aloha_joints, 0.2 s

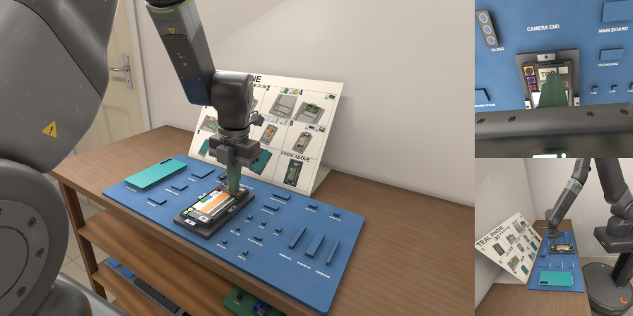R joints -13 49 94 0 37 19, 529 45 47, 0 0 -100, -10 -99 0, 0. Torso joints 488. Camera 44 -223 384, 80 43 -43, 48 -88 1
[-0.233, 0.853, 1.648, 0.001, 0.637, 0.337, 0.00, 0.488]

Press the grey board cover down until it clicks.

[-0.232, 0.863, 1.649, 0.002, 0.628, 0.336, 0.00, 0.486]
